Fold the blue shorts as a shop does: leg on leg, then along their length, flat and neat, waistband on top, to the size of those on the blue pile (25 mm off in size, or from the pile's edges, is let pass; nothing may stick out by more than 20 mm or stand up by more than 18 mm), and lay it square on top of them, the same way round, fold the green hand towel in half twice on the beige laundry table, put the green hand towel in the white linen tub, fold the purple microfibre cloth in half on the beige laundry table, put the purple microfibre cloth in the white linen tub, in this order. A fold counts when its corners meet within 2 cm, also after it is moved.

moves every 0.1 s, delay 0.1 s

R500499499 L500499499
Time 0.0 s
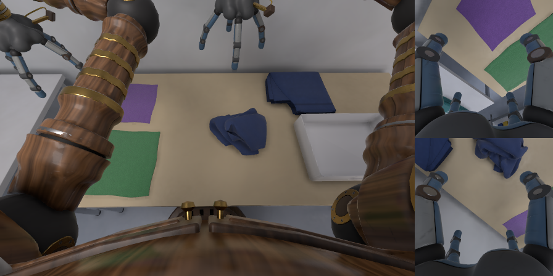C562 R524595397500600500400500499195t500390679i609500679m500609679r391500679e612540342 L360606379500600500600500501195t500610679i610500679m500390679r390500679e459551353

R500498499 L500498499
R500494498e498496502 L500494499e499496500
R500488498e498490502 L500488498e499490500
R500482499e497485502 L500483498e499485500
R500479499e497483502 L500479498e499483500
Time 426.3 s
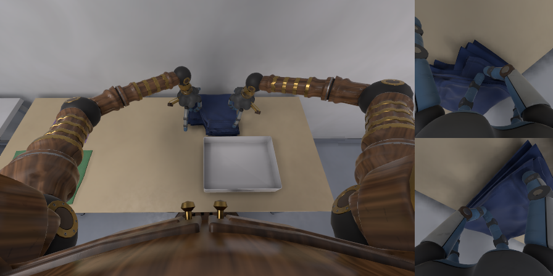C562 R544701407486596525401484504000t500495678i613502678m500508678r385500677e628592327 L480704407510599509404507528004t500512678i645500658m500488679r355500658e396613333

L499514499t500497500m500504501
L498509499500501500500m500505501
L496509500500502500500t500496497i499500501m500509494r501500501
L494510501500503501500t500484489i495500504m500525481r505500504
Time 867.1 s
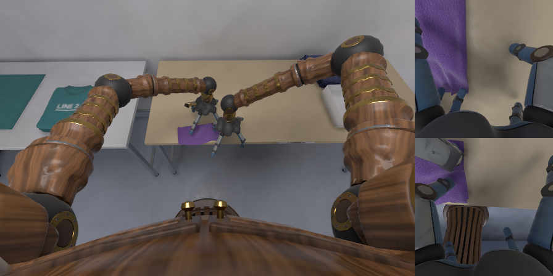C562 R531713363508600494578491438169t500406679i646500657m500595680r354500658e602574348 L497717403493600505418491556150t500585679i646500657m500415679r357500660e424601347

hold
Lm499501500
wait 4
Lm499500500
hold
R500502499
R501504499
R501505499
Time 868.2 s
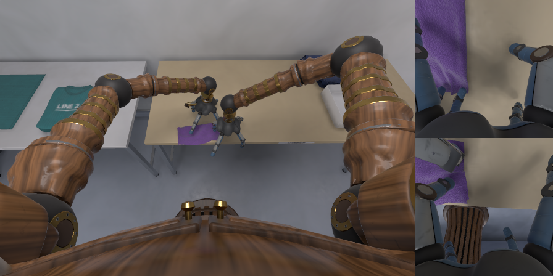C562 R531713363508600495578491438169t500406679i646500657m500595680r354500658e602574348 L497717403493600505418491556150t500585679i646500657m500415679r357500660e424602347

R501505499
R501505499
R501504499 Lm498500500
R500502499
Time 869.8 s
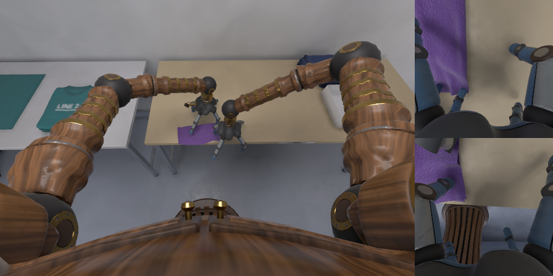C562 R532717360508600495578491438169t500405679i646500657m500595680r354500658e603577347 L497717403493600505418491556150t500585679i646500657m500415679r357500660e424601347

hold
hold
Lm501500500
R499499498
R500499497
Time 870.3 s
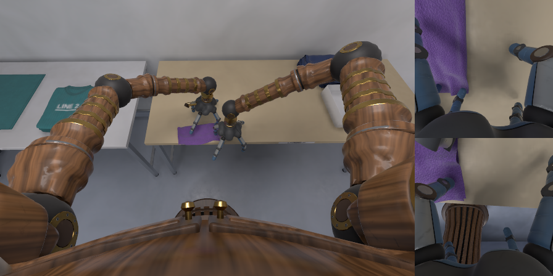C562 R533717359508600495578491438169t500405679i646500657m500595680r354500658e603577347 L497717403493600505418491556150t500585679i646500657m500415678r357500660e424601347

R501500495e498499501
R502500495
R502499495 Lm500501501
R502499495
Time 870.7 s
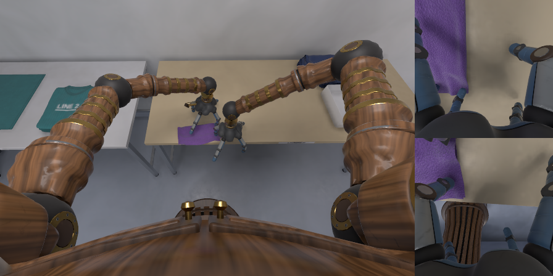C562 R533717358508600495578491438170t500405679i646500657m500595680r354500658e603576347 L497717403493600505418491556150t500585679i646500657m500415678r357500660e424601347

R502500495
R502500494
R502499493
R502499494
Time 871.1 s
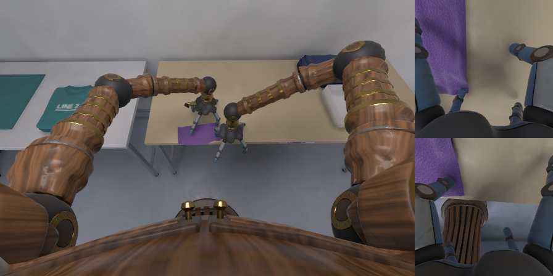C562 R534717355507600495578491438170t500405679i646500657m500595680r354500658e604576346 L497717403493600505418491556150t500585679i646500657m500415679r357500660e424601347

R501500494
R501500494m500500499
R501499494
R501499494
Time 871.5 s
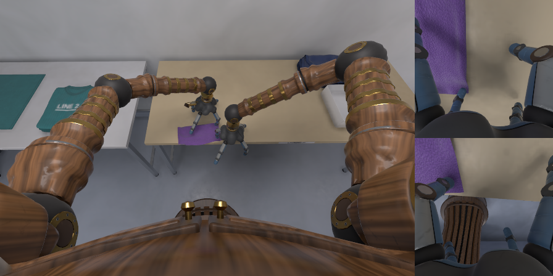C562 R535717353507600495578491437170t500405679i646500657m500594679r354500658e605576346 L497717403493600505418491556150t500585679i646500657m500415679r357500660e424601347

R501500494t500501500
R500500494
R500500495
hold
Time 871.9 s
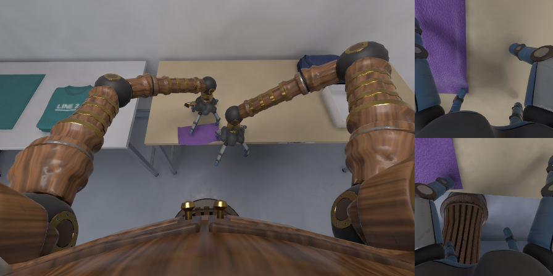C562 R535717351507600495577491437170t500405679i646500657m500595679r354500658e606577346 L497717403493600505418491556150t500585679i646500657m500415679r357500660e424601347

Rt500501500
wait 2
R500497499 L499497499
R500494499t500504500m500497500 L499495499t500498500m500503500r497500497
R499492499t500504501i499500501m500493501 L500492499t500496500i499500501m500505500r498500498
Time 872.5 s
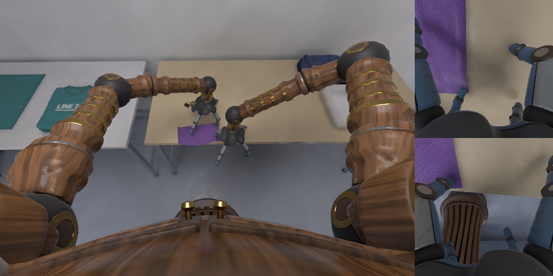C562 R536716351507600495577491437169t500405679i646500657m500594679r354500658e607576345 L497717403492600505418491556150t500585679i646500657m500416679r357500660e424601347

R499492499t500501500i500500501m500497500 L500491499t500498500i500500501m500501500r497500497
R499494498500501500500m500498500 L499492501t500499500m500502500r497500497
R499497498500502501500t500504501i497500502m500493501r502500501 L498494504500501501500t500495500i496500503m500509500r499500499
R499498498500502501500t500501500i500500499m500498500r500500499 L497494505501502501500t500497500i499500500m500504500r496500496
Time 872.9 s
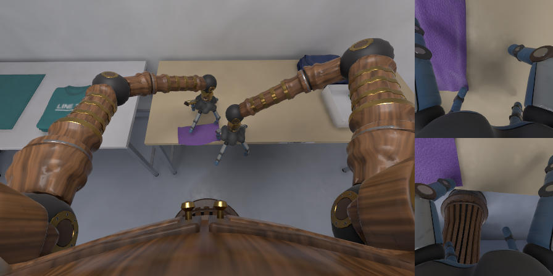C562 R536714351507600495577491437162t500408679i646500658m500590679r354500658e607574345 L497714403492600505418491556143t500582679i646500658m500419679r358500661e423600348

R500499498t500504500i501500499m500496500r499500499 L496494505501503501500t500497500i502500498m500504500
R500499498501502500500t500503499 L495494505t500498500
R499498497501503501500t500504500m500496500 L495494505501502500500m500503500e503494503
R499498497501503501500t500503500m500496500 L494494504501503501500t500497500e501494502
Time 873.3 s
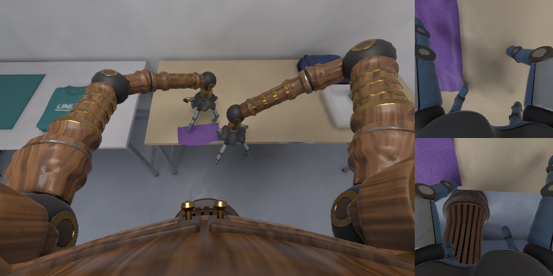C562 R536714350506600495575492434152t500413679i646500657m500585679r354500657e609574345 L496712406491599506420489559134t500578679i642500661m500424679r359500662e423598348

R500498498t500504500m500496500 L493494503501503501500t500496500m500504500
R500498499500502500500m500496500 L492495501501503501500t500495500
R499498499501503501500t500505500m500496500 L490496499500503501500t500498500m500503500r496500496
R499498499501503501500t500503500m500495500 L488497497500503501500t500493500i501500499m500511499r498500498
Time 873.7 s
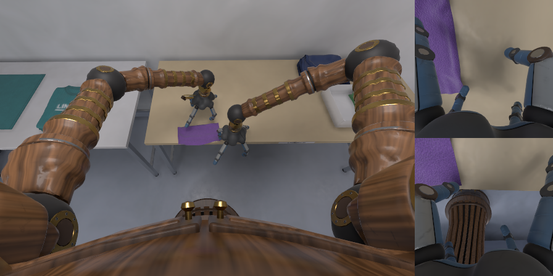C562 R536713350505600496573493432143t500417679i646500657m500580679r354500657e610574344 L493709408490599508423487563125t500573679i643500660m500428679r359500662e421595349

R499498499501503501500t500505500m500495500 L488497496501503501500t500496500i503500497m500504500r495500496
R499498499501503501500t500503500m500495500 L487497496501503501500t500495500m500502500
R499498499501503500500t500505500m500495500 L486497496501503501500t500497500m500504500r495500496
R500497501501503500500t500508500m500495500 L484497496501503501500t500498500m500502500r497500497
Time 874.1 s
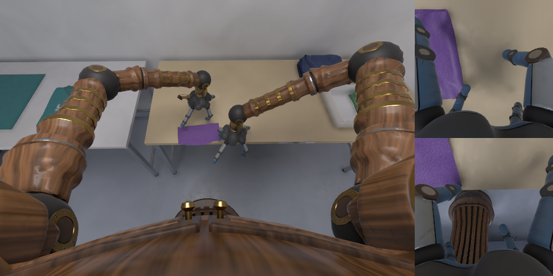C562 R535712350503600497569496428132t500422679i646500657m500575679r354500657e612575343 L487708407489599510426485566114t500567679i642500661m500434679r357500660e416594348

R499497502501504501500t500502500i499500501m500495500r502500501 L484497495501504501500t500498500m500503500e490495499
R499497502501504501500t500501500i501500500m500498500r500499500 L483497495501504501500t500493499i502500498m500509499r501500501
R499498503501503501500t500504500m500495500r499500499 L485497495501504501500t500495500i504500496m500504500r499500499
R499498504501503501500m500495500 L485499494501503501500t500499500m500501500
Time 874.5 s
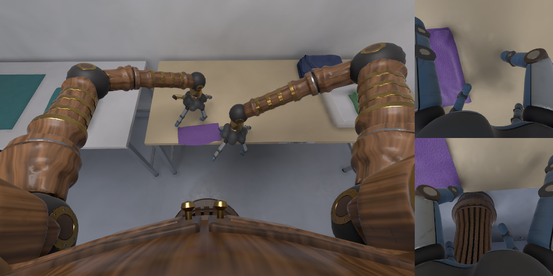C562 R535712352502600498565497424124t500427679i647500657m500570679r354500658e614575342 L480708405488599512431483570102t500562678i641500662m500441678r355500658e410592347

R499497505501503501500t500506500i499500501m500495500 L485499494501503501500t500496500i504500497m500505500r501500500
R498497505501504501500t500505500m500495500 L486499493501504501500t500498500i505500496m500502500r498500498
R498497505501504501500t500505500m500495500 L487499491501504501500m500502500
R498498505501503500500t500505500m500495500 L487499490501504501500t500494499i499500500m500509498r497500498
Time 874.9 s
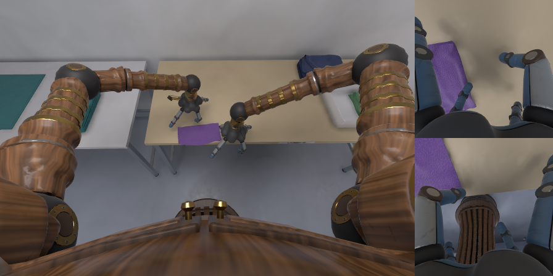C562 R535711354500600499561499421110t500434679i646500658m500564679r354500657e615575341 L474708403487598515435481574096t500559679i645500659m500443679r359500662e403591346

R497498505501503500500t500505500m500495500 L487499488501504501500t500496500i501500499m500504500r496500496e490495498
R496498505502504501500t500505500m500495500 L487500487501503501500t500496501
R497498505502504501500t500505500m500495500 L487500486501503501500t500497501m500501501
R497499505501503501500t500505500m500496500 L489500484501504501500t500496500
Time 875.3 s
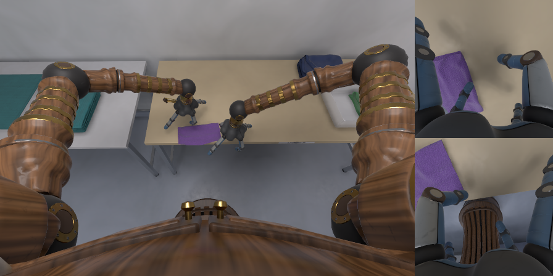C562 R534710357499600501557501418098t500440679i646500658m500558679r354500657e615576341 L468708398487598517439478577087t500554679i643500661m500448678r355500658e397588344

R496499506501503501500t500505500m500494500 L489500484501504501500t500497499m500504499r500500501
R496498506501504500500t500505500e495499503 L490501483501504501500t500498500m500501500r499500500
R496498505501504500500t500504499m500494499r501500501 L490501483501503501500m500502500
R496498505502503501500t500509498i497500503m500488497r506500505 L490501483501503501500t500494499i500500499m500508499r503500503
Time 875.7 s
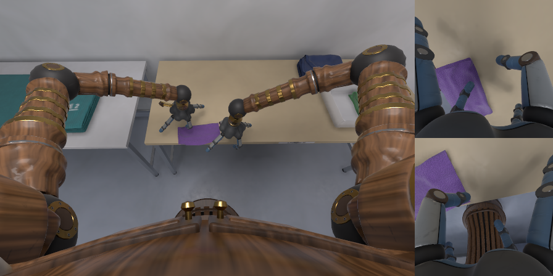C562 R532710360499600502552503415085t500447679i646500658m500552679r354500657e614576341 L464708392487597520445476580081t500550679i643500660m500450678r353500657e391587342

R496499505502503501500t500504500i500500499m500495500r500500501 L491501484501503501500t500496500i503500498m500503501r501500500
R497499505501503500500t500503501i501500499 L493500484501503501500t500496500m500503501
R497499505501503500500t500499501i502500498m500500501 L493501484501503501500t500497501m500503501
R496499505501503501500t500506499i497500502m500491498r502500502 L493502485501503501500t500496500m500505500r496500496
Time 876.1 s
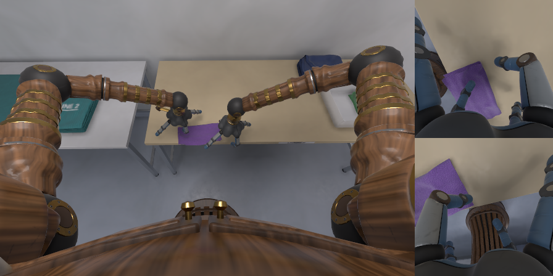C562 R531709363498600504548505412074t500452679i646500658m500546679r355500658e614577342 L460709385486596523449474582071t500545679i645500659m500455679r359500662e386587339

R496499505501503501500t500504500i501500500m500496500r499500499 L494502486501503501500t500495500m500505500
R496498505t500504500m500497500 L494502486501503501500t500499500m500502500
R496498505501502500500t500503501m500498501 L495502486501503501500t500496499i498500502m500507498r496500496e497497499
R496499506501503500500t500504500 L496502487501503500500t500498500i501500500m500503500r494500495e498499499
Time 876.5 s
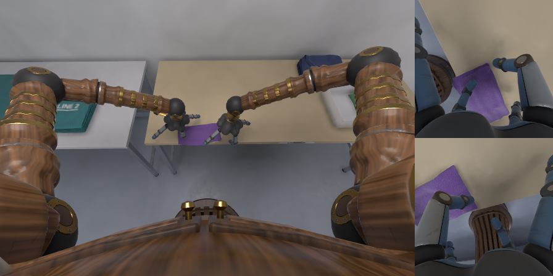C562 R529709366498600505544506411064t500457679i646500658m500541678r355500658e613578342 L457710379486596525453472584062t500541679i646500657m500460679r360500662e382587337

R496500506501502501500t500505500m500496500 L497502487501503500500t500496500m500504500
R496499505501502501500t500505500m500496500 L497502488500502501500t500496501m500503501
R497499504501502500500t500504500m500496500 L498502489500502501500t500496500m500504500
R497499504501502500500t500505500m500496500 L498502489501502500500t500495500m500504500
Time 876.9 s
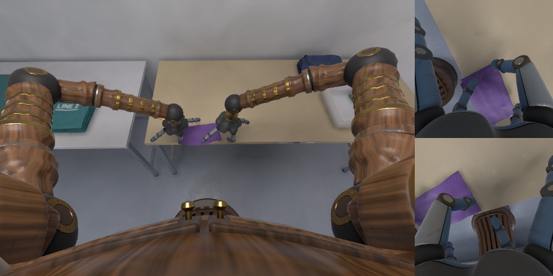C562 R527709369497600507541507409054t500463679i646500657m500537679r354500657e612579342 L456711374486595526457470585052t500536679i645500658m500465679r354500658e380586336

R497499505t500503499i499500501m500496499r501500501 L498502490t500497499i500500499m500504499r501500500
R498499503501501500500t500507497i495500504m500490496r505500504 Lt500493497i498500502m500510496r503500503
Rt500501500i500500501m500499500r499500500 L500500498500500501500t500499499i501500499m500502499r500500499
Rt500504499i498500502m500494498r502500502 Lt500495498i501500499m500507497r503500502
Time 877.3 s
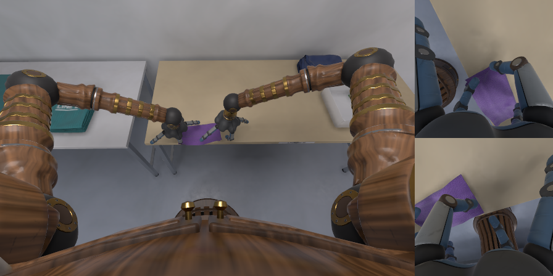C562 R526709371497600508539508408040t500469677i643500659m500529677r357500659e611579343 L455712372487595528458470585038t500530677i642500661m500472677r356500659e379587335

Rt500498502i503500498m500504502r498500498 Lt500502502i504500497m500496502r498500498
Rt500501499i500500501m500497499r501500500 Lt500500501i503500497m500501500r499500500
Rt500498501i501500499m500504502r498500498 Lt500503502i503500497m500495503r497500498
Rt500498501 L500499499i502500498
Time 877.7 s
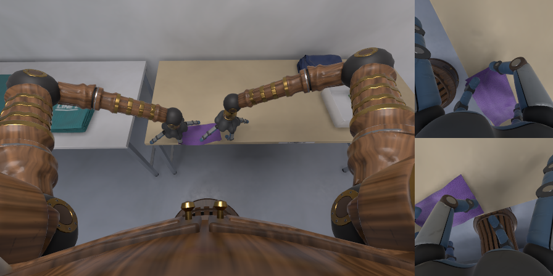C562 R526709370497600508539508408040t500469677i645500658m500529677r356500659e611579343 L455712371486595527458469586039t500530678i644500659m500472677r354500658e379587335

Ri502500498
Ri504500496
Lm500499500
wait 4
R499499494t500497500m500503500 L500499501t500502500m500498500
R497500490 L499498503500499499500t500503500
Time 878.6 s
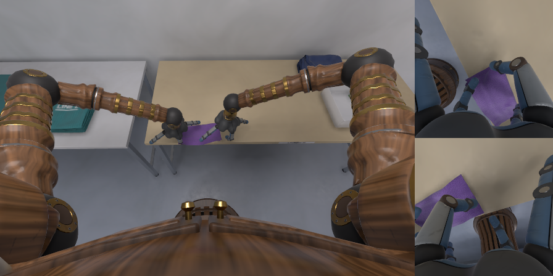C562 R526709371497600508539508408045t500467679i643500660m500532679r354500657e611579343 L455712371486595527458469586044t500532679i646500657m500468679r354500657e380587335

R496500488499500500500t500495500m500505500 L498498503499497499500t500504500m500496500
R496500487t500498500m500503500 L498498503499497500500t500502500m500498500
R495500486t500495500m500506500 L499498504499497500500t500504500m500496500
R494500485t500498500m500503500 L499498504499497499500t500502500
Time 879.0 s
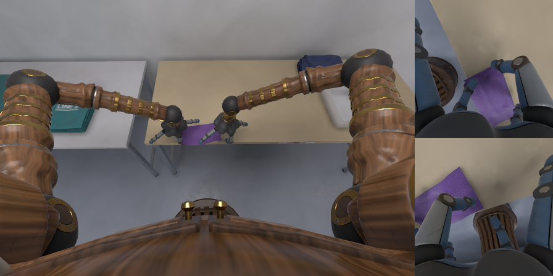C562 R525709366497600507539508408054t500463679i643500660m500537679r354500657e611580343 L454711373486596526455471584051t500536679i646500657m500465679r354500657e379587335

R493500484499499499500t500495500m500506500 L499498504499497499500t500504500m500495500
R492500483t500497500m500503500 L498498505499497500500t500502500m500497500
R492500484t500494500m500506500 L498498505499497500500t500504500m500495500
R492500483499500500500t500497500m500503500 L499498504499496499500t500502500m500498500
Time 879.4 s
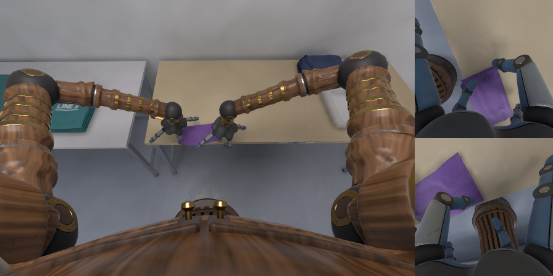C562 R522709360498600506540507408064t500458679i643500660m500542679r354500657e609582343 L454711376486596524451472583059t500539679i646500657m500461679r354500657e379586336

R491500483t500495500m500506500 L499498505500496499500t500504500m500496500
R490500483499500500500t500498500m500503500 L499499505499496499500t500502500m500498500
R489500483t500494500m500506500 L498499504499496499500t500505500m500495500
R488500483499499499500t500497500m500503500 L498499504499496499500t500502500m500498500
